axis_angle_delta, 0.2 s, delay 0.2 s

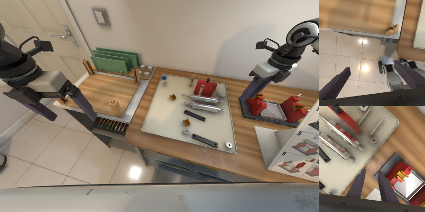R 478 -406 113, 1 0 -100, 27 -96 1, 36. L 350 290 169, 0 0 -100, 0 -100 0, 128. Base. Camera 144 -1 490, 61 -1 -80, -2 -100 0

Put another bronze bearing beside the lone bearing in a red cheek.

right position: -1.5 5.3 -1.0; rotation: 0.01 0.02 1.00 18.0
left position: 0.0 0.0 0.0
base: 0.0 0.0 0.0
